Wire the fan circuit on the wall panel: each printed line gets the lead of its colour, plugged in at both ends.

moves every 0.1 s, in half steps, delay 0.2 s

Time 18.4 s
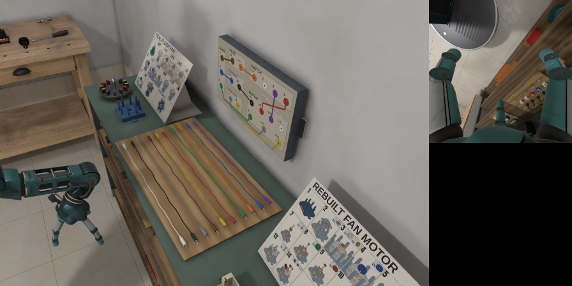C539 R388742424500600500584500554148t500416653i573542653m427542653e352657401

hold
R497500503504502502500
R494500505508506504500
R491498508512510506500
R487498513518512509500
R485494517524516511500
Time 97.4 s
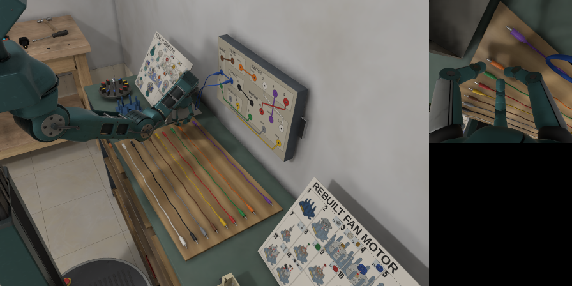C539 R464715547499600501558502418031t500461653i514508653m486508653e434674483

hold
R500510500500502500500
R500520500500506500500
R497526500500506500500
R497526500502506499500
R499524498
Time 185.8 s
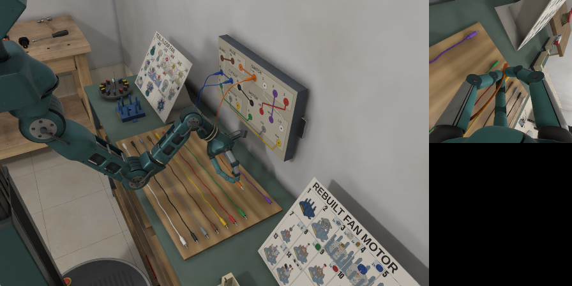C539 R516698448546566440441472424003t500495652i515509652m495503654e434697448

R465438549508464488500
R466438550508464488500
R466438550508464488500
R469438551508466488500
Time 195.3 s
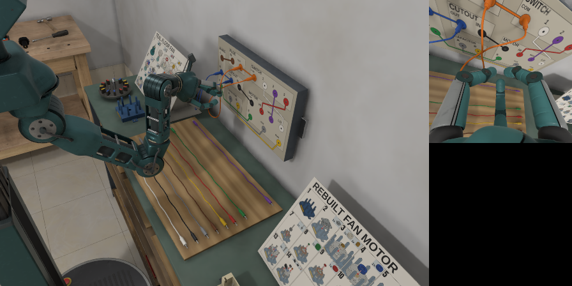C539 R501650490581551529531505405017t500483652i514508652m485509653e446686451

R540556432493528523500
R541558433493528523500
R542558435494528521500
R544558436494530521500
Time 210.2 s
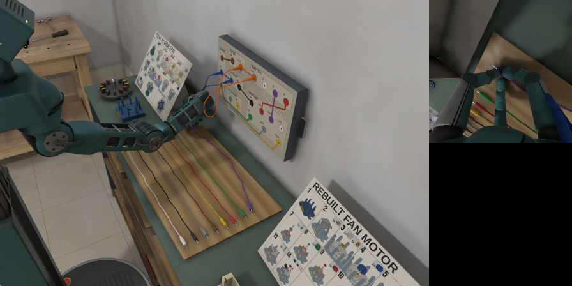C539 R472722553485594530550533420009t500489652i512507653m487507652e442684477

R477506475498500504500t500502501
R486506486t500502502
R494504492
R496496495i499499500
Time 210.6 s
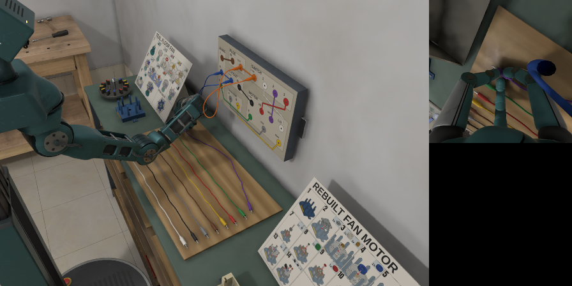C539 R466722547484594529549533419010t500490652i513507652m488507652e438693473

R497486497496500501500i498499500
R500482497492500496500t500499498i499499500
R502484496488500492500
R503486495480500488500
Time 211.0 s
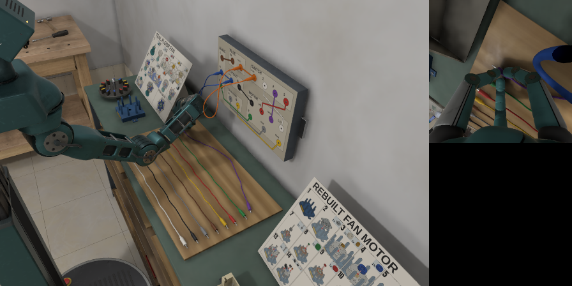C539 R465721546483595528549532419008t500491654i512507652m488507652e438693473

R505484493476502486500
R503484495477500485500
R502486493479500486500
R502488496483500488500
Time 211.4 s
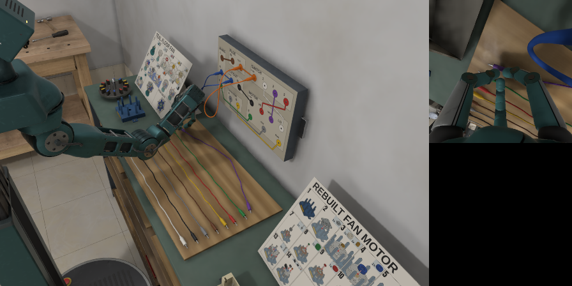C539 R466718545491598516550518416009t500490652i512507652m488507652e438689477

R502492496488500492500
R502496496493500495500
hold
R500500500
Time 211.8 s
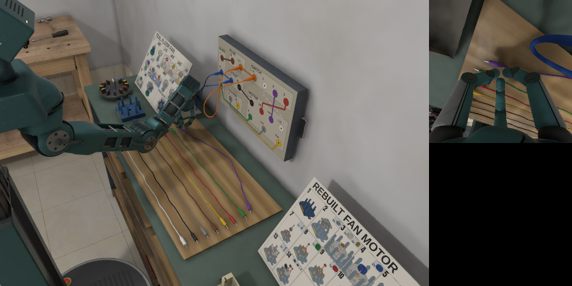C539 R467715543499600503551503414009t500490652i512507652m488507652e437685482

hold
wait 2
Rt500486500i502501500m499501500
Rt500487499
Rt500485500
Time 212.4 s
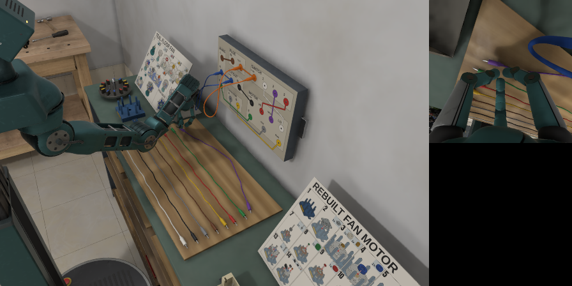C539 R467715543499600502551502414009t500489652i512507652m488507652e436685482

Rt500481500
Rt500483501
hold
hold
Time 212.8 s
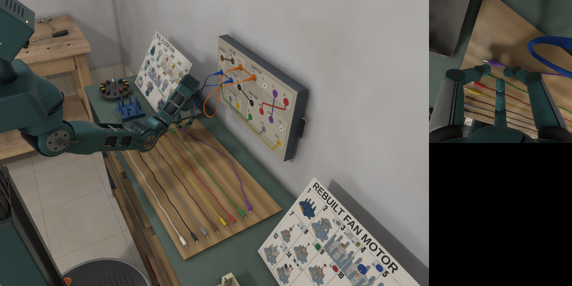C539 R467715543499600502551502414026t500467652i513508652m487508652e436685482

hold
hold
R487498493503500503500
R472498481507500505500
R463498463512502508500
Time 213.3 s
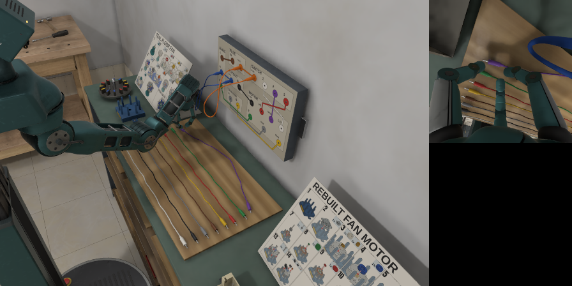C539 R467715543499600502551502414031t500460652i513508652m487508652e436685482

R461496449516502510500
R479496427517502512500
R505496414520502515500
R542498425521502516500
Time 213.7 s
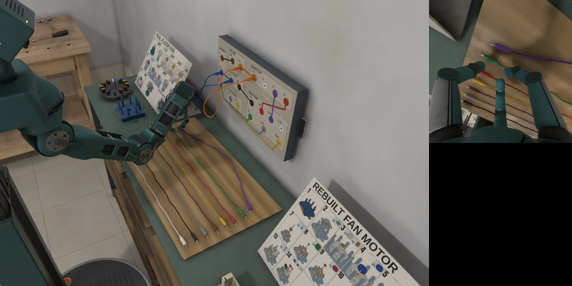C539 R459714535494599512550513414031t500459652i513508652m487508652e433695475

R571500448521502514500
R579500480519502513500
R571500505516502510500
R552500517512502508500
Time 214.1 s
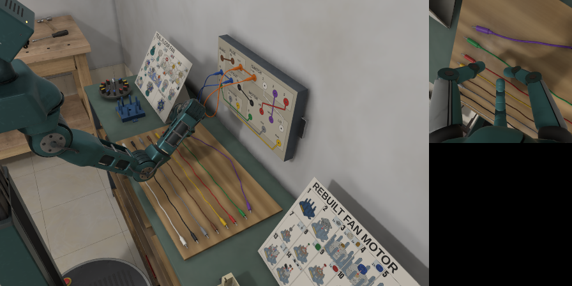C539 R468714521485595527547531417031t500459652i513508652m487508652e437701462

R534502516508500504500
R519500511504500502500
hold
hold
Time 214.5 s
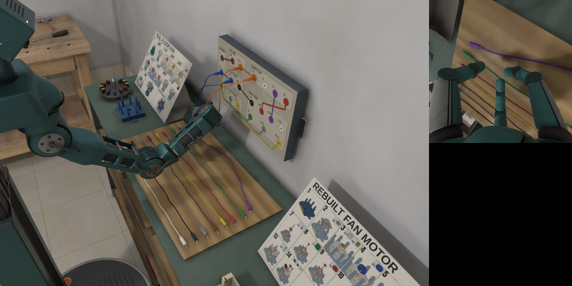C539 R478714524480592535544540420031t500459652i513508652m487508652e444696460

hold
Rt500516501i509505499m505497500
Rt500511504i513507502
Rt500512503i519511505m504498500
Rt500516499i519511504
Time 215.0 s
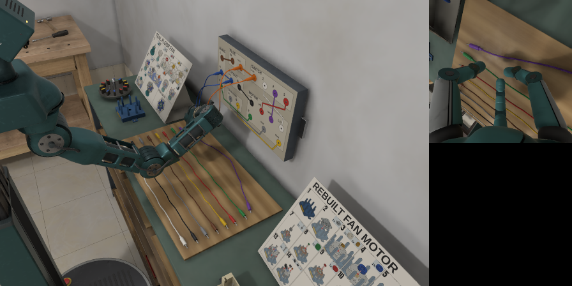C539 R478714525480591535544540420030t500463653i515509652m487507652e445695460

Rt500519497i520511503
Rt500514497i520512501
Ri520512499
Ri520512497
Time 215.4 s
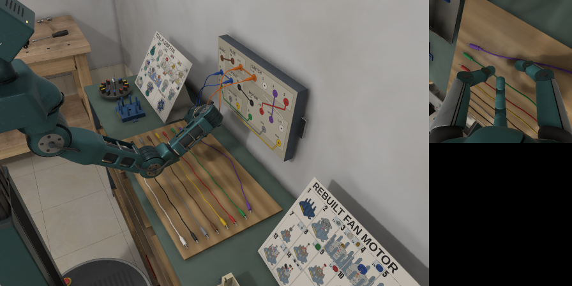C539 R478714525480591535544540420030t500484654i537521657m491505652e445695460

Ri519511496
Ri514508496
hold
hold
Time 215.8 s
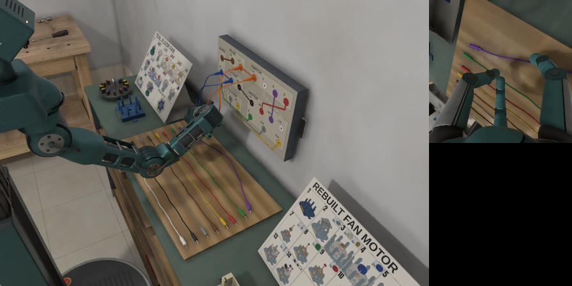C539 R478714525480591535544540420045t500490653i561535655m491505652e445695460

R501508502
R503516500
R504520499502500499500
R504518499
